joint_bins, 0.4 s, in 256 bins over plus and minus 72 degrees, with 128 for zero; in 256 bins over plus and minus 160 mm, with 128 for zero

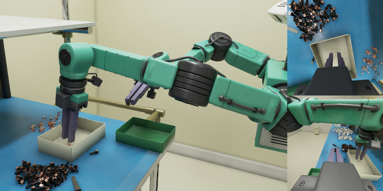R joints 112 9 -117 86 36 22 72, 454 264 142, 0 97 -25, 100 0 0, 4. L joints -66 145 64 51 108 -86 93, 605 349 35, 14 4 -99, 98 -17 13, 14. Torso joints 513. Camera 157 877 398, 37 -87 -33, -91 -40 3

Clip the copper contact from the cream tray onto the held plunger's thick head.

128 128 128 128 128 128 128 6 127 127 126 131 128 133 131 45 128
